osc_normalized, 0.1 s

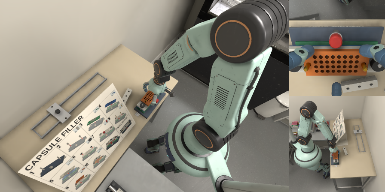R 124 -275 92, 1 -1 -100, 97 23 0, 81, tips 0 -48 146, 41 23 146, -44 25 146. Base. Camera 335 93 812, -19 -45 -87, -98 17 13

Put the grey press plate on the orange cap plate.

[0.000, 0.000, 0.000, 0.000, 0.000, 0.000, -0.12, 0.000, 0.000, 0.000, 0.000, 0.000, 0.000, 0.000, 0.000, 0.000, 0.000, 0.000, 0.000]
